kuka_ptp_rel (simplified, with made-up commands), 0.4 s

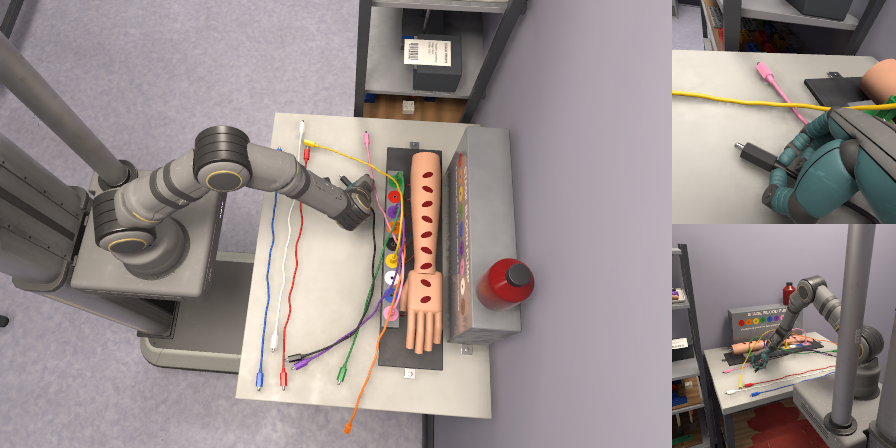R joints -19 49 -10 95 -106 -46 100, 474 217 818, -39 27 -88, 70 70 -10, 0, tips 14 30 90, 15 47 91, 5 36 62. Torso joints 552. Base. Camera 485 -286 1901, -3 35 -94, 100 8 -1

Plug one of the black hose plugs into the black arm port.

PTP_REL {A1 -0.63, A2 -2.83, A3 -0.62, A4 1.52, A5 -0.80, A6 0.02, A7 0.83}
SET_thumb({thumb_x 0.5, thumb_y 3.0, thumb_z -0.4})
SET_index({index_x 0.5, index_y -3.3, index_z -0.6})
SET_middle({middle_x -0.5, middle_y -0.1, middle_z -3.5})
